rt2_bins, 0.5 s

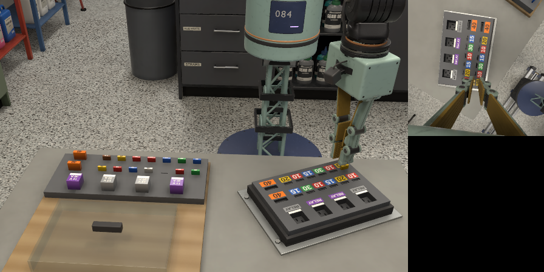R 898 57 85, 0 0 -100, -91 -42 0, 16. Base. Camera 1729 -199 659, -84 -5 -55, -6 100 0

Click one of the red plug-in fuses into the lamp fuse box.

0 124 40 144 128 128 112 232 128 128 128
